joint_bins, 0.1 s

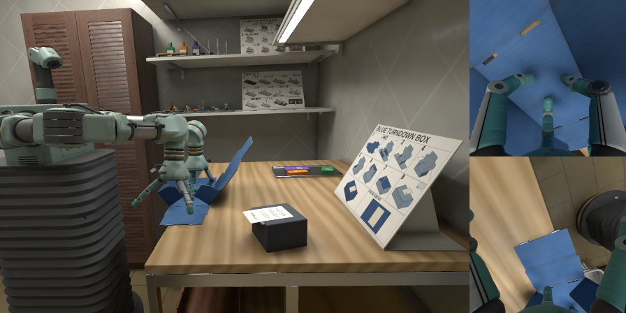R joints 95 36 -101 84 -127 113 61, 549 -266 904, -7 -17 -98, -64 76 -9, 142, tips 0 -109 127, 96 55 129, -96 56 128. L joints 87 8 -94 67 -123 102 27, 577 15 867, 0 0 -100, 100 -1 0, 47, tips 0 31 147, 27 -16 146, -27 -15 146. Torso joints 328. Base. Camera 780 -1042 1218, -5 98 -20, 100 4 -4

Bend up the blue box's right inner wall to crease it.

125 145 134 145 128 123 136 255 128 128 128 128 128 128 128 128 128 128 128 128 128 128 128 128 99 128 128 128 128 128 128 128 128 128 128 128 128 128
